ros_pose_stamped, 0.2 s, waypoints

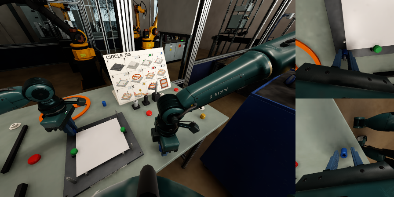R 304 -57 876, 0 0 -100, -98 -18 0, 37. L 366 326 893, 0 0 -100, -98 -18 0, 18. Base. Head 0 38. Camera 116 0 1263, 79 0 -61, 0 -100 0
right_pose: {position: {x: 0.3037, y: -0.0572, z: 0.8759}, orientation: {x: -0.767, y: 0.641, z: 0.000, w: 0.001}}
right_gripper: {position: 0.0374}
left_pose: {position: {x: 0.3662, y: 0.3259, z: 0.8935}, orientation: {x: 0.768, y: -0.640, z: 0.001, w: 0.001}}
left_gripper: {position: 0.0185}
base: {forward: 0.0000, left: 0.0000, turn_left: 0.000}
head: {pan: 0.002, tilt: 0.662}

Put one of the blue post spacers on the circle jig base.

right_pose: {position: {x: 0.3037, y: -0.0573, z: 0.8759}, orientation: {x: -0.767, y: 0.641, z: 0.000, w: 0.001}}
left_pose: {position: {x: 0.3662, y: 0.3259, z: 0.8875}, orientation: {x: 0.769, y: -0.640, z: 0.001, w: 0.001}}
left_gripper: {position: 0.0000}
base: {forward: 0.0000, left: -0.0001, turn_left: 0.000}
